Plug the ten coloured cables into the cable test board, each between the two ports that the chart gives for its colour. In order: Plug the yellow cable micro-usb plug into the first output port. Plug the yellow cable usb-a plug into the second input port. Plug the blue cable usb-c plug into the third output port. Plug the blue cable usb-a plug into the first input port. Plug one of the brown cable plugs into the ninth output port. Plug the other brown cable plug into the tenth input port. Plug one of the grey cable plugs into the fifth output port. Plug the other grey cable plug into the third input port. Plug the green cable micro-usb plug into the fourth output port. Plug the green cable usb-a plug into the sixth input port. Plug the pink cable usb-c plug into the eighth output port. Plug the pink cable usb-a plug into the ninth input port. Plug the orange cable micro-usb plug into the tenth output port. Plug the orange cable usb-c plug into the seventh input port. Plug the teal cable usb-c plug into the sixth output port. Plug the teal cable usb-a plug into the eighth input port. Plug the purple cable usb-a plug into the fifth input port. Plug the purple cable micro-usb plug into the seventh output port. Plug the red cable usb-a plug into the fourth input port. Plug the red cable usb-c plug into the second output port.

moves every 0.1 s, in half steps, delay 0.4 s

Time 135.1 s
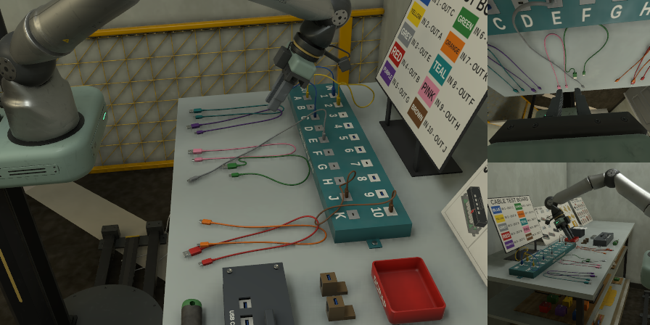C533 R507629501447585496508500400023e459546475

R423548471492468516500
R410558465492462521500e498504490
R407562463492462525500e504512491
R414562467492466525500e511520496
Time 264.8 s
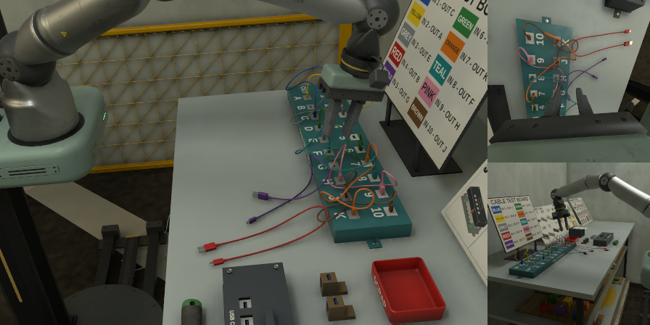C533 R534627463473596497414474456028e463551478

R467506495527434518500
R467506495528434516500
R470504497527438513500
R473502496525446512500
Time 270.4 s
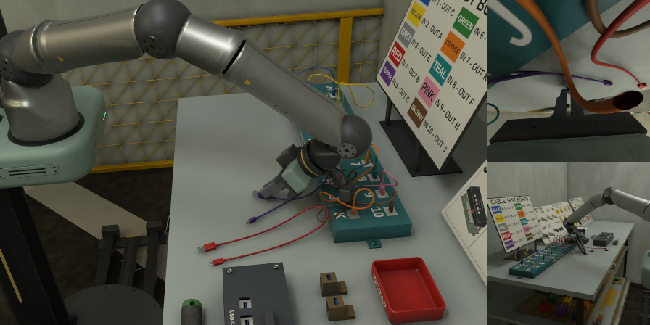C533 R502658463436571531457500410007e463570460

R500522500498502499497
hold
R500518500499500497500
hold
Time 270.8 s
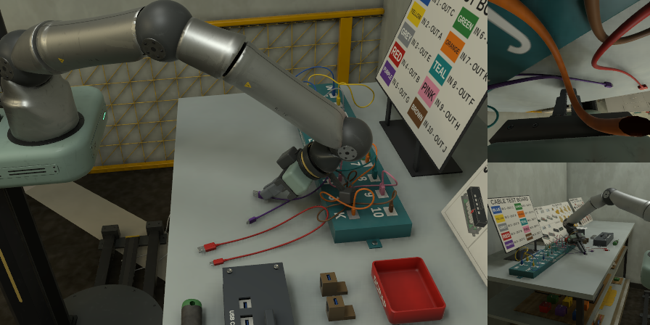C533 R502660463436570531457500410007e464572460

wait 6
R500508500
R501496503e493490492
R505468507505496494500e487474494
R515440514513488486500e485458499
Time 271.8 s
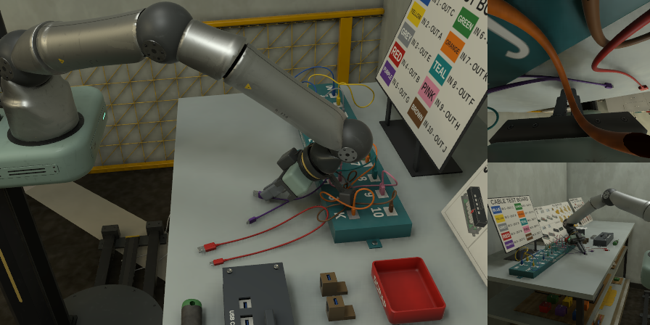C533 R502660463436570531456500410006e464572460

R529422528526478475500
R541416538535470466500
R547416545539464461500
R550424549541460458500
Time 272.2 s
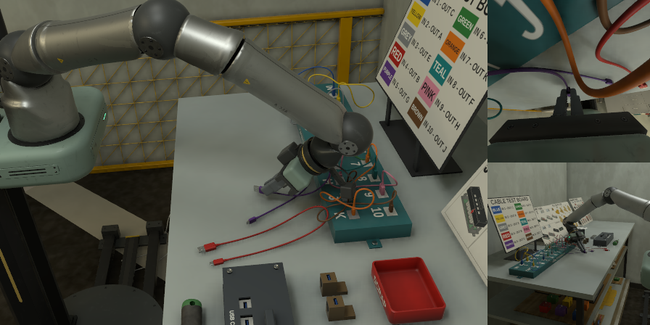C533 R504653465438572532460506408006e462567459

R550446547541456453500
R550470547540454450500
R552490548537454447500
R552498548535452446500
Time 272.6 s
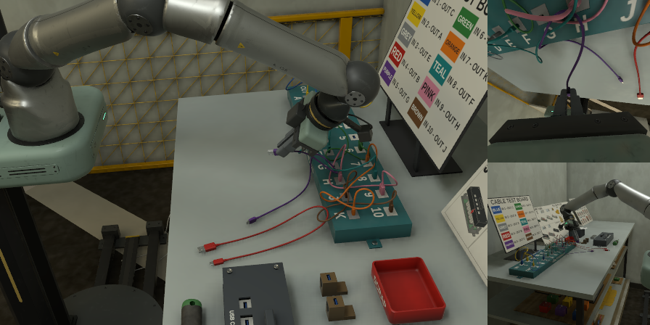C533 R513635474450578538492540409006e458558459

R550500547532450444500
R550502547531450442500e496520480
R550502547527450440500
R551500545524452438500
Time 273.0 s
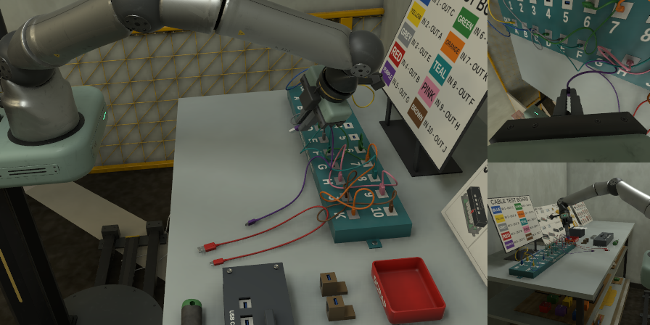C533 R526631486469582547548557433006e457558457

R551500550521452439500
R550504549518452440500
R555514551514458444500
R557522552509464451500
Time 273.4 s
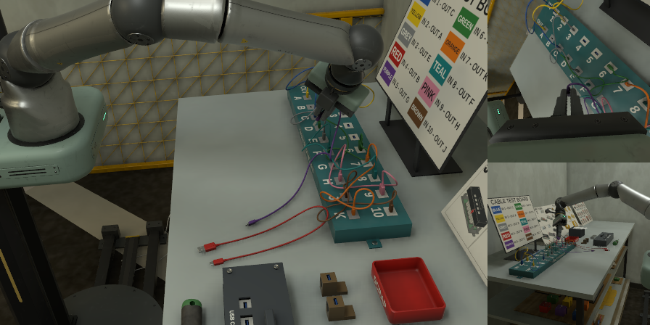C533 R536631495485582555585539465006e457562454

R551534545506472461500
R543544535505480471500
R529548510503490484500
R513544491502496492500
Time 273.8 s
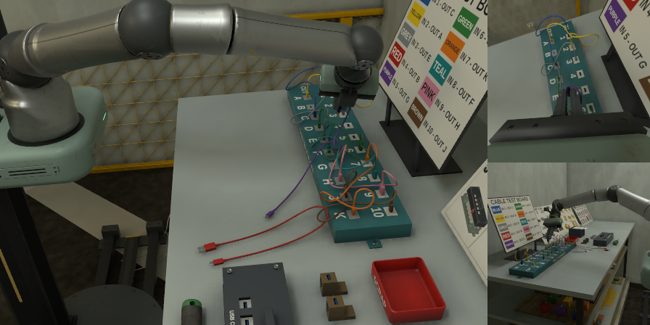C533 R549635508501579561600498501006e460570455

R504534478
R503524477
R502516483
R501512489
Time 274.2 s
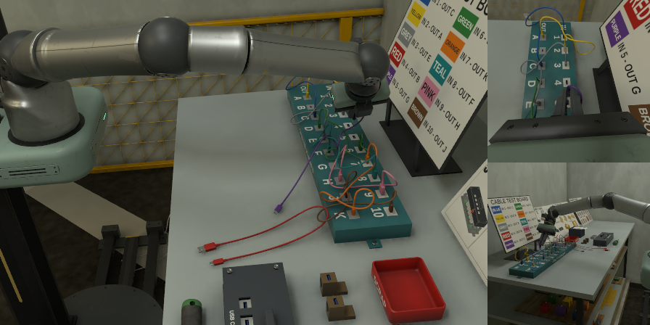C533 R554644509505577563599486509006e464579457

R500510496
hold
R500506500498500499500
hold
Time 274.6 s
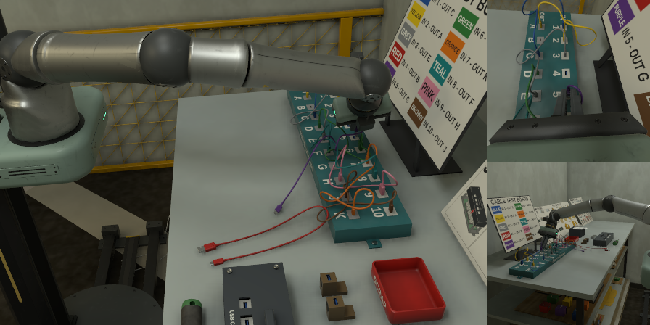C533 R555648506505577563599486508006e464582456

hold
hold
hold
hold
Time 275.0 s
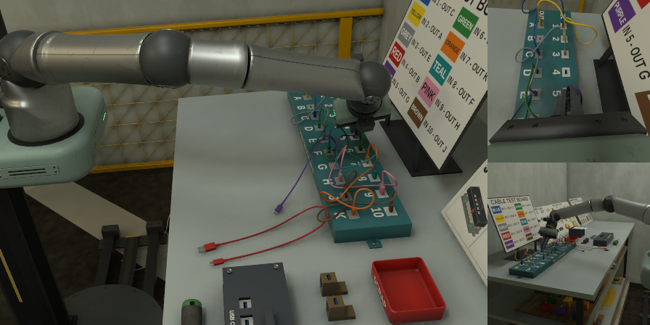C533 R554648506506577563599486509006e464582456

hold
hold
hold
hold
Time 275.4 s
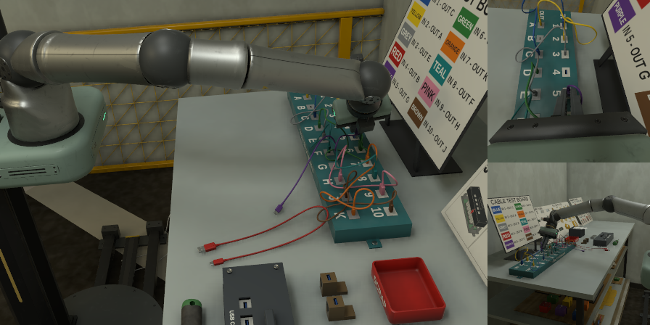C533 R554648506506577563599486509006e464582456

R498504499
R495500497
R493500496
R494500499
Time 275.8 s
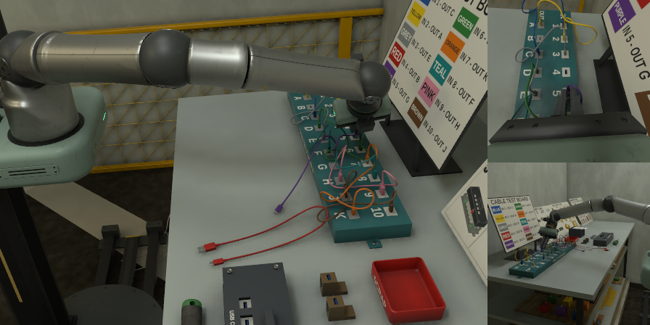C533 R554648506506577563599486509006e464582456

R496500500
R496500500
R497502505500500504500
R501502512500500509500
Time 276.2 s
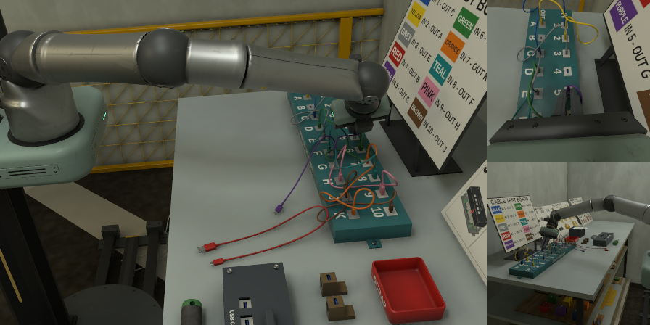C533 R553648505506578563599486508006e463581455

R503502513502500514500
R505502509504500515500
R505504504506500514500
R504504502509500513500
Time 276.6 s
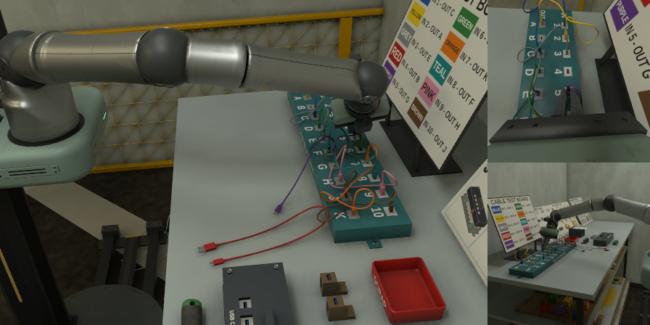C533 R553648507503578563599490508006e464581456

R503504499512500508500
R502506496512500503500
R500510496
R502514496500500500500
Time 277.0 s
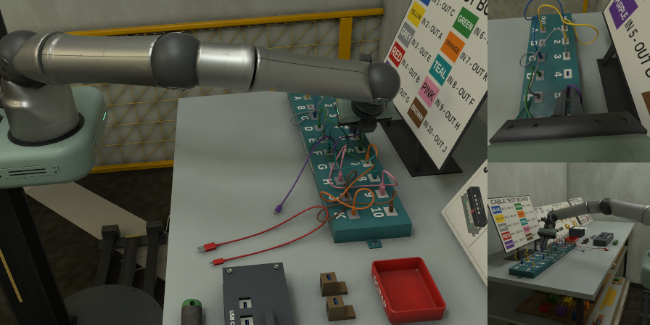C533 R554649507496575566600499508006e468587462

hold
hold
hold
hold
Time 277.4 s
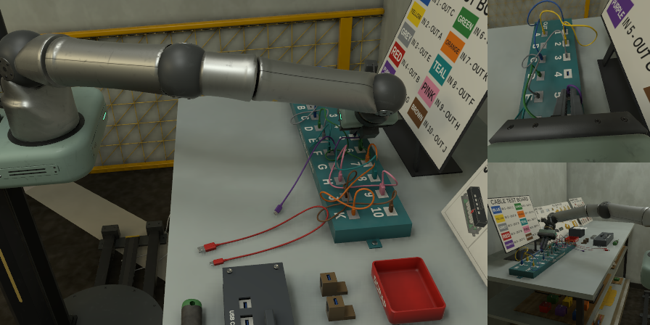C533 R554650506494571570600500508006e469591463

hold
R500512496
R500516496496502500500
R500522496494502499500
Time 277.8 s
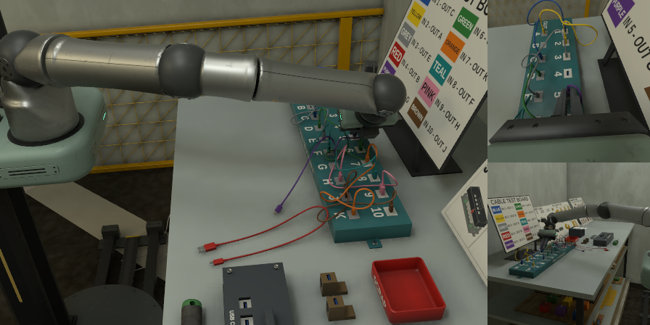C533 R554650506494571570600500508006e469591463

R500526496494500499500
R500524496494500499500
R499524497493500501500
R499526497
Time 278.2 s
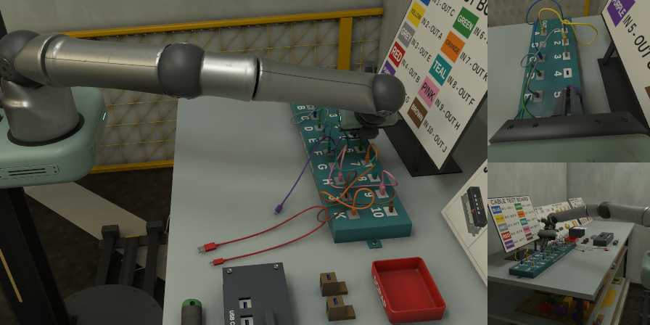C533 R554651506495573569600500507006e469590463

hold
hold
hold
hold
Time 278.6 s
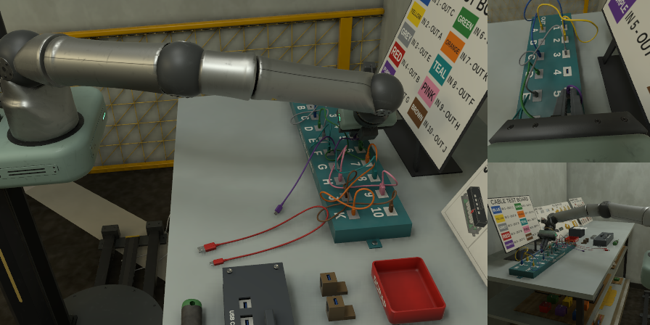C533 R554651506495574568600500507006e469590463

R499518497497500501500
R501510498502500501500
R501504498504500502500
R501498498504500502500
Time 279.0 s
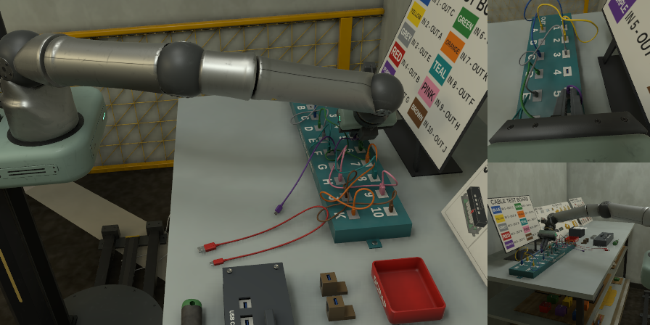C533 R554651506495573568600500507006e469590463

R501496498
hold
hold
hold
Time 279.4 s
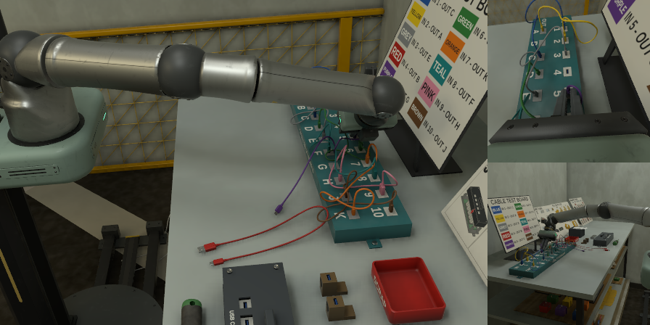C533 R554651506494572570600500507006e469591463

hold
R501498498503500499522
hold
R498502499
R500502500
R500494496
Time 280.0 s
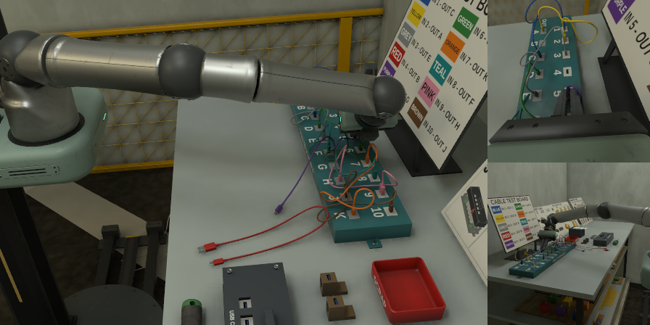C533 R554651506494572569600500508007e469591463

R501484494
R500466487
R501452480499502502500
R496442471494506508500
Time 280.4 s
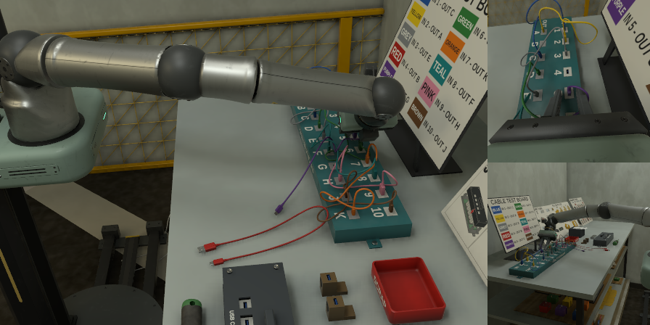C533 R554650506495571570600500508028e469591462

R486440464489512519500
R475438456480524532500e487448494
R461444452470532543500e487442496
R453454450463540549500
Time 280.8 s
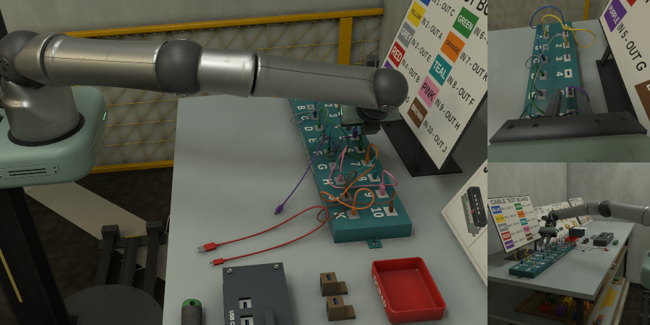C533 R554641502494572569600503506028e468586462

R449462450457544552500
R448476448453546550500
R448492448451548545500
R446504447450550542500
